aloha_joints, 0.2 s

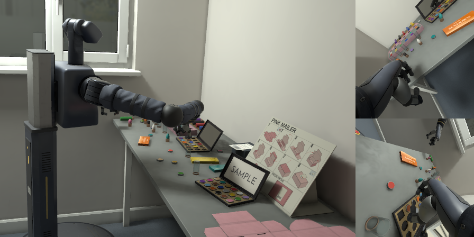R joints 73 54 -80 92 113 -58 -81, 554 -189 72, 30 9 -95, -21 98 3, 19, tips 17 23 106, 17 71 107, 6 43 74, -10 40 66, -22 39 59. L joints -8 33 24 139 51 -95 -5, 383 323 80, 4 2 -100, -94 34 -3, 22, tips 16 -21 106, 17 -72 108, 6 -43 74, -9 -40 66, -21 -39 59. Torso joints 598. Base. Camera -599 -1757 659, 56 79 -24, 82 -56 6
[-0.133, 0.583, 0.424, 2.422, 0.892, -1.654, -0.087, 0.23, 0.016, -0.021, 0.106, 0.017, -0.072, 0.108, 0.006, -0.043, 0.074, -0.009, -0.040, 0.066, -0.021, -0.039, 0.059, 1.279, 0.935, -1.399, 1.597, 1.972, -1.005, -1.420, 0.20, 0.017, 0.023, 0.106, 0.017, 0.071, 0.107, 0.006, 0.043, 0.074, -0.010, 0.040, 0.066, -0.022, 0.039, 0.059, 0.598, 0.000, 0.000, 0.000]

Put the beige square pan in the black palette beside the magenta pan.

[-0.133, 0.583, 0.423, 2.422, 0.891, -1.653, -0.087, 0.23, 0.016, -0.021, 0.106, 0.017, -0.072, 0.108, 0.006, -0.043, 0.074, -0.010, -0.040, 0.065, -0.022, -0.040, 0.059, 1.252, 1.069, -1.381, 1.766, 1.968, -0.993, -1.391, 0.20, 0.016, 0.022, 0.106, 0.017, 0.071, 0.107, 0.006, 0.043, 0.074, -0.010, 0.040, 0.066, -0.021, 0.039, 0.058, 0.598, 0.000, 0.000, 0.000]
